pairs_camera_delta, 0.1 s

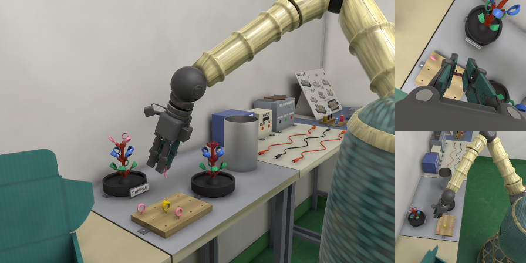R -101 81 896, -35 84 41, 45 -24 86, 22. Camera 1261, -2 -97 -26

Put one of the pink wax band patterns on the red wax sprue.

position x=+13 y=-23 z=+12 rotation rx=-3.2 ry=-9.1 rz=-10.4 grip=-2
